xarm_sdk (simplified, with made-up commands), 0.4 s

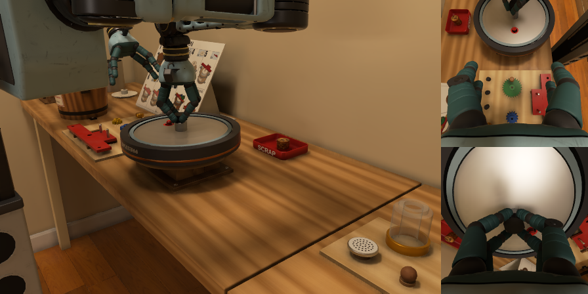R 344 3 940, 0 0 -100, -66 75 0, 4, tips 20 -10 128, 19 11 129, -19 11 130, -19 -11 129. L 371 242 1006, -8 -66 -74, -99 12 0, 112, tips 19 66 131, 19 -66 131, -19 -66 131, -19 66 131. Base. Camera -185 -729 1202, 62 69 -36, 74 -67 -2
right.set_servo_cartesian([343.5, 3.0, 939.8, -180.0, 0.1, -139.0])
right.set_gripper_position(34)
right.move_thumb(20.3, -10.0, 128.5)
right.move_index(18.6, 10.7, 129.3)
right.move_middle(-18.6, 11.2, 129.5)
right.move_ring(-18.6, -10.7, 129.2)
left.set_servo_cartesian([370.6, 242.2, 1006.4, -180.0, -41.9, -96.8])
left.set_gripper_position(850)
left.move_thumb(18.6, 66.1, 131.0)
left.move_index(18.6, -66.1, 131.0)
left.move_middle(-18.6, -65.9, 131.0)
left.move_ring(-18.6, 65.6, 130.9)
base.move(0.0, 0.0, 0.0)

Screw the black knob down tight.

right.set_servo_cartesian([342.4, 2.2, 941.3, -179.9, 0.0, -140.1])
right.set_gripper_position(185)
right.move_thumb(19.5, -22.3, 130.0)
right.move_index(18.6, 23.3, 130.0)
right.move_middle(-18.6, 24.0, 130.0)
right.move_ring(-18.6, -23.5, 130.0)
left.set_servo_cartesian([370.0, 242.1, 1006.7, -180.0, -41.9, -96.9])
left.move_middle(-18.6, -65.2, 131.4)
left.move_ring(-18.6, 65.9, 130.8)
